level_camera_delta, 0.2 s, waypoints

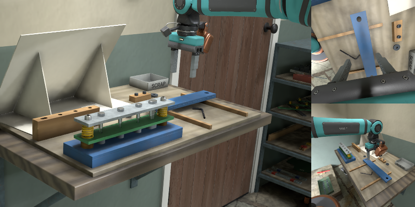R 115 351 1529, -1 100 -1, -74 0 68, 70. Base. Camera 493, 2 29 96, 100 -7 0

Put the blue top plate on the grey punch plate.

R508504523501499500500 B499501500
